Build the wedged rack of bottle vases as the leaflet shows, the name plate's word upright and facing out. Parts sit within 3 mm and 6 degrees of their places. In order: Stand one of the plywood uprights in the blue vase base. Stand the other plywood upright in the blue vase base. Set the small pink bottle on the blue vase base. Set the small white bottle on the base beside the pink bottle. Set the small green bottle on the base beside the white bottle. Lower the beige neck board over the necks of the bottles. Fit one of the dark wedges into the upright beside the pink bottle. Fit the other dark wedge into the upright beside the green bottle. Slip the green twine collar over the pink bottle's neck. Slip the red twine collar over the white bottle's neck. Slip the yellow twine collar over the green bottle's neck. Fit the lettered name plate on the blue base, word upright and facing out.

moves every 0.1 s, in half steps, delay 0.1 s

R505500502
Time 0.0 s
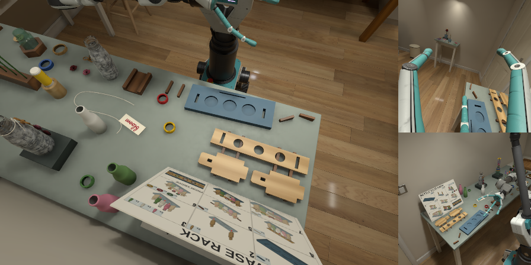C565 R544594388595513470468523408175t500404700i583548700m417548700e390596423

B501499505
B503498518
B506496534
B508494549
R505498502 B510492559
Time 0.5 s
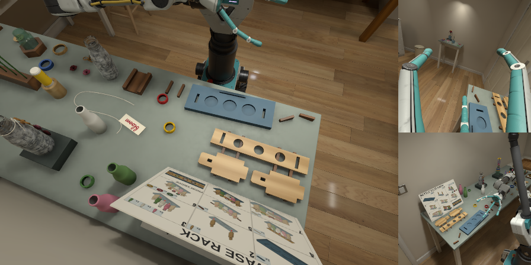C565 R551594388597513480477523405175t500404700i583548700m417548700e394596408

B511491564
B511492565
B511493560
B509494550
B506495537
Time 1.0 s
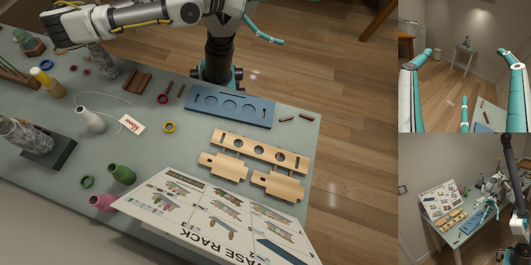C565 R567594390599513502499523403175t500404700i583548700m417548700e409596374

B503497520
hold
hold
hold
hold
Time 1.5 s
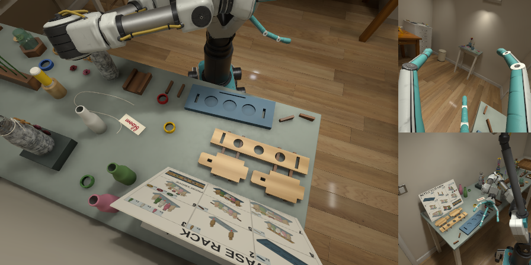C565 R569594391599513506503523403175t500404700i583548700m417548700e412596370

R501504490503508512500t500503500i498499500m502499500
R496508474508516523500t500508500i493496500m507496500
R493510464510522531500t500512500i490494500m510494500
R493512458513526535500t500511500i490495500m510495500
R492516454513526535500t500511500i491495500m509495500
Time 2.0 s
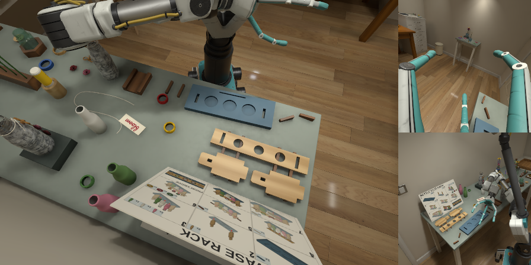C565 R567597385596529496488527405154t500417700i572542700m428542700e412588373

R492514454513528535500t500511500i491495500m509495500
R492516454513530535500t500511500i491494500m509494500
R492516452513530535500t500511500i491494500m509494500e523436516
R492516450511532533500t500511500i491494500m509494500e529436516
R492516448510532531500t500511500i490495500m510495500
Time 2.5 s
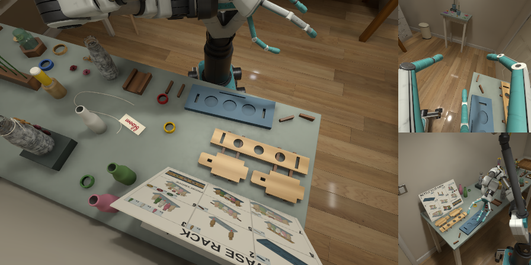C565 R564603373583553481461530413118t500436700i557533700m443533700e417573376

R492518448512532531500t500511500i490495500m510495500
R492518446512534531500t500511500i490495500m510495500
R492520442512534529500t500511500i490494500m510494500e547468488
R492520442512534527500t500512500i490494500m510494500e549478482
R491522440512534525500t500512500i490494500m510494500
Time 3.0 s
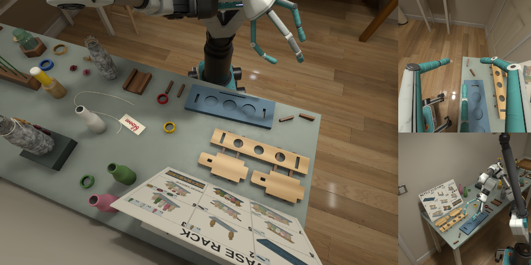C565 R561609359562572469435526429081t500455700i541524700m459524700e428564375

R491524440512536523500t500505500i490494500m510494500
R492522442512534521500t500505500i496497500m504497500e544494477
R492524442511534517500t500501500e542506471
R489526439511532513500t500508498i492495498m508496498
R489524437509532511500t500502500i497499500m503499500
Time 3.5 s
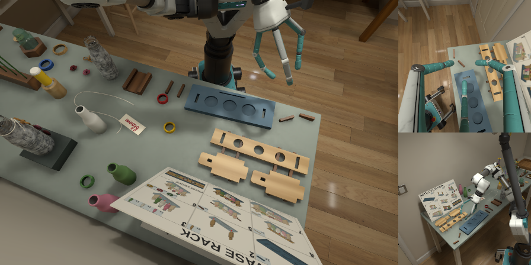C565 R557615345542583464416521450059t500464699i531518699m469518699e438562370

R489522441509532509500t500506499i493496499m507496499
R489524441509530507500t500498501i502502501m498501501
R489526439508530503500
R485526439508528501500
R485526439508528499500e507512487
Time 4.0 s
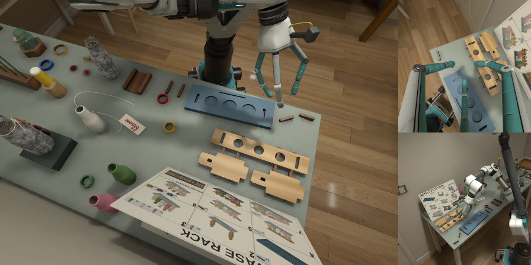C565 R553621331530588462406520472057t500465700i530518700m470517700e443562367

R487526439508526497500i501500500e505514488
R487526439510526493500
R485526439509524491500
R483526437509524491500
R485524437509522489500
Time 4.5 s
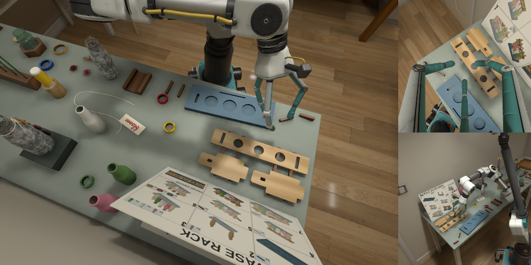C565 R549628317526589463404526493057t500465700i531518700m470517700e444566364

R485526437511520487500
R483526437513520485500
R483528437515518485500
R483526437517518485500e488542481
R483526437517516483500
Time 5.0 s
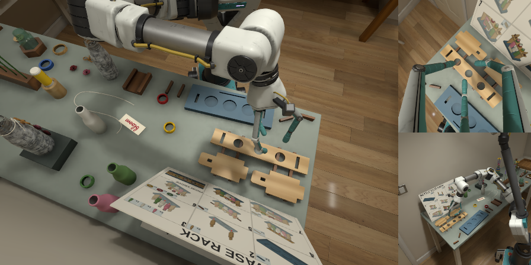C565 R546634304531590469407535510057t500465700i531518700m470517700e441575360

R483526435519516483500
R481526435519514483500
R483528435521514482500
R483526439521512482500
R484522445519510483500
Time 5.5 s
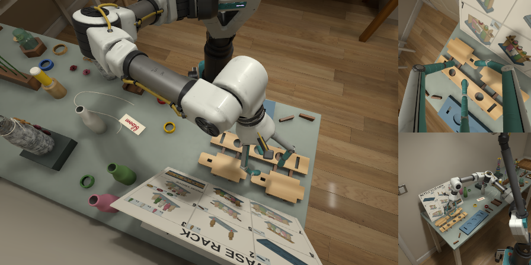C565 R542640290540589479414544526057t500465700i531518700m470517700e440585355

R489514463513506489500
hold
hold
hold
R502498502
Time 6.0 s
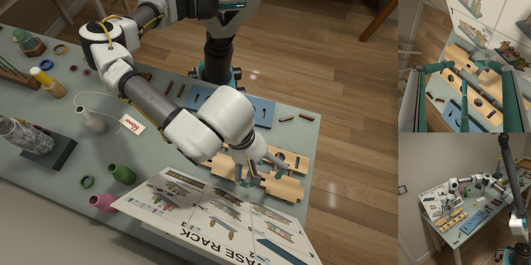C565 R541642285544588484417547531058t500465700i531518700m470517700e441590354

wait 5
R504494504
hold
hold
R504496504
hold
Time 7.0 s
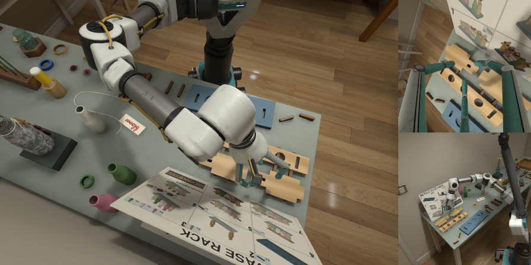C565 R542642285544588483417547531058t500465700i531518700m470517700e441589354

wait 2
R510522503
R518546501
R526562498
R528562496
R528556496
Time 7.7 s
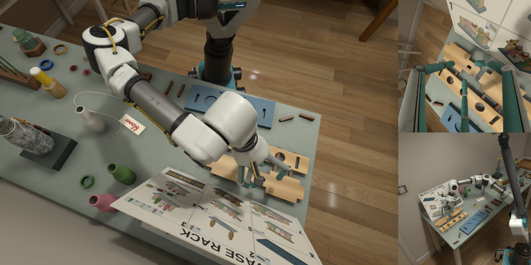C565 R545649285544588484417547531058t500465700i531518700m470517700e443593352

R526550494
R518534497
hold
hold
Rt500503500i497498500m503498500
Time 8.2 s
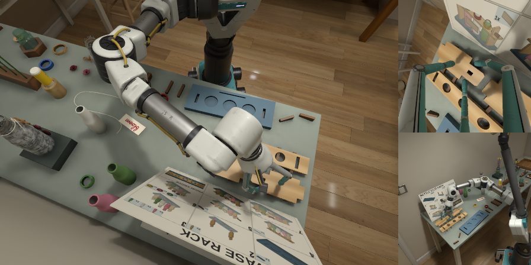C565 R548658284544588483417547531058t500465700i531518700m470517700e445597350

Rt500505499i495497499m505497499
Rt500512497i485491496m515491496
Rt500503499i496498499m504498499
R502496502t500499501i502502501m498502501
Rt500499501i497500500m503500500
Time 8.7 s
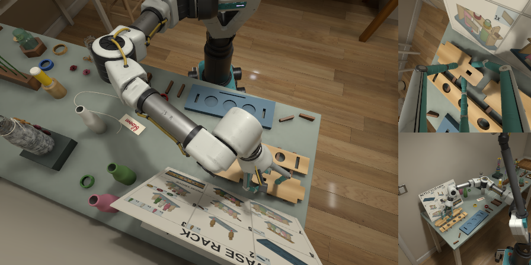C565 R548658284544588483417547531043t500473698i525513699m475513699e445597350

Rt500507499i489495498m511495498
Rt500517496i477487493m523487493
Rt500524491i466482486m534482486
Rt500513495i472488490m528488490
Rt500484506i500507502m500507502
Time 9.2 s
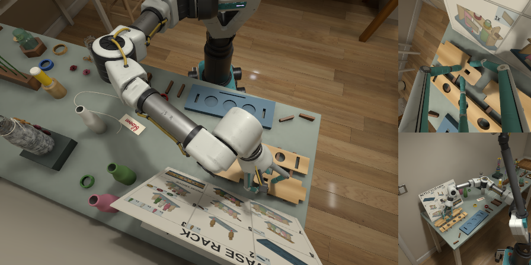C565 R548658284544588483417547531023t500494692i524503697m477503697e445597350

Ri501509503m498510503
Ri500509502m499510502
Ri497507500m503508500
Ri496505500m504506500
Ri496503500
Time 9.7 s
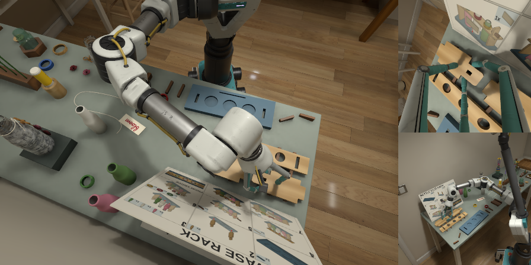C565 R549658284544588483417547531044t500474700i525516700m475516700e445597350

Ri495500500m504501500
Ri495499499m505499499
Ri494498499
R500500502i494497498m506498498
Ri494497498m506497498e502500500
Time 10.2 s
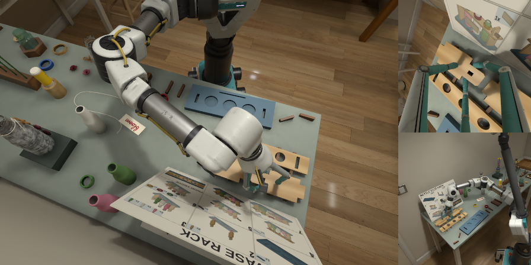C565 R548658284544588483417547531044t500474700i525517701m475517700e445597350

Ri493497498m506497498
Ri493497499m507497499
Ri493497499m507497499
Rm508497499
Ri492498498m508498498
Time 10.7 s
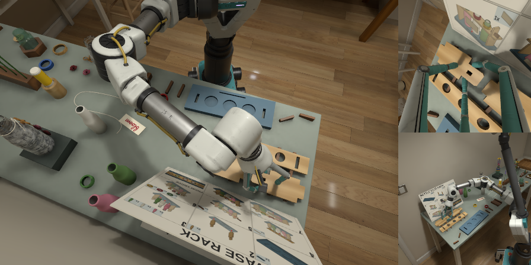C565 R548658284544588483417547531042t500474700i524513700m475514700e445596350

hold
R504480502502500504500i491498498m509498498
R506448502505500512500
R508412499508500519500
R510388499508500525500i490498498m510498498
